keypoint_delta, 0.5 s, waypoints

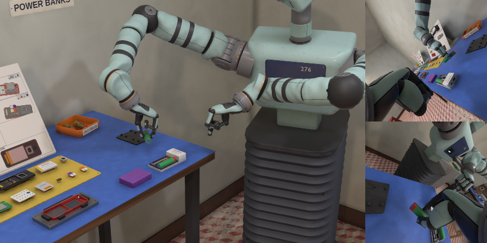R -116 647 1483, -5 100 0, 99 5 14, 5, tips 12 27 104, 13 53 105, 6 37 53. L 75 622 1434, -38 91 -17, 83 42 38, 0, tips 18 -37 67, 15 -38 104, 5 -36 62. Base. Camera 1529, 0 38 93, 100 1 0

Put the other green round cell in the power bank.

R529509438511500517496499490t502513496i502488496m500499501 L500500500t500499500i500499501m500500500 B500500500
